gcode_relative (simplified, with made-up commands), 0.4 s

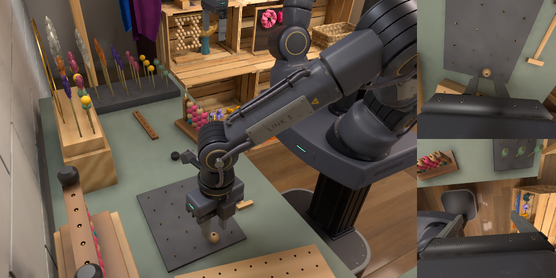R 230 -402 252, 1 0 -100, 0 -100 0, 110. L 533 203 54, 0 0 -100, -99 -17 0, 34. Base. Camera 737 580 612, -36 -72 -60, -90 44 1

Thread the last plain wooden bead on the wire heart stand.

T2 G91 G1 X0.1 Y-1.6 Z-8.3
